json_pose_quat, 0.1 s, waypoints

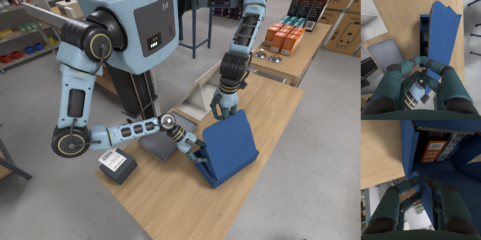R 386 -149 935, 75 8 -65, 16 94 30, 0, tips 19 -6 131, 19 8 131, -19 8 131, -19 -6 130. L 389 -22 1077, -6 3 -100, 90 -43 -7, 0, tips 19 5 130, 19 -5 131, -19 -7 132, -19 3 130. Base. Camera 523 -482 1566, -39 54 -74, 84 53 -6
{"right": {"position": [0.386, -0.149, 0.935], "rotation": [0.403, 0.139, 0.898, 0.107], "gripper": 0.000, "thumb": [0.019, -0.006, 0.131], "index": [0.019, 0.008, 0.131], "middle": [-0.019, 0.008, 0.131], "ring": [-0.019, -0.006, 0.130]}, "left": {"position": [0.389, -0.022, 1.077], "rotation": [0.029, -0.846, -0.532, 0.019], "gripper": 0.000, "thumb": [0.019, 0.005, 0.130], "index": [0.019, -0.005, 0.131], "middle": [-0.019, -0.007, 0.132], "ring": [-0.019, 0.003, 0.130]}, "base": [0.000, 0.000, 0.000]}

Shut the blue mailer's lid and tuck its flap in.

{"right": {"rotation": [0.404, 0.138, 0.898, 0.110], "thumb": [0.018, 0.004, 0.126], "index": [0.019, -0.018, 0.114], "middle": [-0.019, -0.018, 0.114], "ring": [-0.019, 0.010, 0.122]}, "left": {"position": [0.399, -0.027, 1.081], "rotation": [0.030, -0.844, -0.535, 0.020], "thumb": [0.019, -0.008, 0.123], "index": [0.019, 0.019, 0.117], "middle": [-0.019, 0.019, 0.116], "ring": [-0.019, -0.016, 0.118]}, "base": [0.000, 0.000, 0.001]}
